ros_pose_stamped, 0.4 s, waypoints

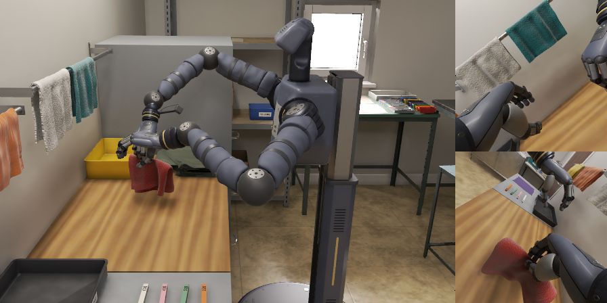R 572 -10 169, 1 6 -100, 17 98 6, 3, tips 18 44 121, 20 63 126, 3 61 125, -13 57 122, -28 57 109. L 597 191 242, 55 -14 -83, -80 20 -56, 44, tips 15 -17 124, 21 -76 125, 4 -77 126, -13 -77 122, -28 -79 109. Base. Camera 330 1514 731, -2 -94 -33, -100 2 1
right_pose: {position: {x: 0.5717, y: -0.0101, z: 0.1688}, orientation: {x: 0.085, y: 0.996, z: 0.029, w: 0.001}}
right_gripper: {position: 0.0027}
right_thumb: {thumb_x: 0.0178, thumb_y: 0.0443, thumb_z: 0.1209}
right_index: {index_x: 0.0199, index_y: 0.0628, index_z: 0.1257}
right_middle: {middle_x: 0.0030, middle_y: 0.0612, middle_z: 0.1250}
right_ring: {ring_x: -0.0126, ring_y: 0.0568, ring_z: 0.1222}
right_little: {little_x: -0.0277, little_y: 0.0573, little_z: 0.1094}
left_pose: {position: {x: 0.5974, y: 0.1913, z: 0.2420}, orientation: {x: -0.589, y: 0.753, z: -0.232, w: 0.181}}
left_gripper: {position: 0.0440}
left_thumb: {thumb_x: 0.0150, thumb_y: -0.0174, thumb_z: 0.1244}
left_index: {index_x: 0.0211, index_y: -0.0762, index_z: 0.1254}
left_middle: {middle_x: 0.0037, middle_y: -0.0767, middle_z: 0.1255}
left_ring: {ring_x: -0.0126, ring_y: -0.0770, ring_z: 0.1216}
left_little: {little_x: -0.0279, little_y: -0.0788, little_z: 0.1093}
base: {forward: 0.0000, left: 0.0000, turn_left: 0.000}

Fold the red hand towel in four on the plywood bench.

right_pose: {position: {x: 0.5841, y: -0.0127, z: 0.1742}, orientation: {x: 0.152, y: 0.983, z: 0.095, w: 0.027}}
right_gripper: {position: 0.0000}
right_thumb: {thumb_x: 0.0196, thumb_y: 0.0674, thumb_z: 0.1087}
right_index: {index_x: 0.0201, index_y: 0.0428, index_z: 0.1180}
right_middle: {middle_x: 0.0042, middle_y: 0.0522, middle_z: 0.1210}
right_ring: {ring_x: -0.0123, ring_y: 0.0560, ring_z: 0.1212}
right_little: {little_x: -0.0278, little_y: 0.0577, little_z: 0.1094}
left_gripper: {position: 0.0438}
left_thumb: {thumb_x: 0.0155, thumb_y: -0.0179, thumb_z: 0.1244}
left_index: {index_x: 0.0211, index_y: -0.0763, index_z: 0.1254}
left_middle: {middle_x: 0.0037, middle_y: -0.0768, middle_z: 0.1255}
left_ring: {ring_x: -0.0125, ring_y: -0.0766, ring_z: 0.1216}
left_little: {little_x: -0.0279, little_y: -0.0790, little_z: 0.1093}
